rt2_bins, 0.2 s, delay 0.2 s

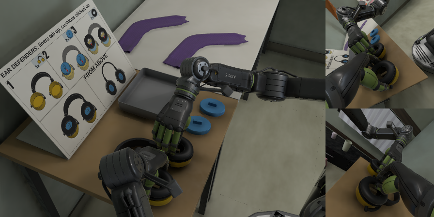R 437 177 65, -9 36 -93, -22 90 37, 8, tips 15 35 125, 21 59 125, 4 58 125, -12 59 122, -28 61 109. L 411 287 62, 1 0 -100, -24 97 0, 76, tips 15 -5 126, 21 -96 126, 4 -96 125, -12 -94 122, -28 -94 107. Camera 135 601 760, 43 -54 -72, -78 -63 1

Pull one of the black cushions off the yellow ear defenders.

0 128 128 129 128 128 128 234 128 128 128 128 128 128 128 128 128 128 128 128 128 128 128 163 139 137 128 128 130 93 128 128 128 128 128 128 128 128 128 128 132 128 128 128 128
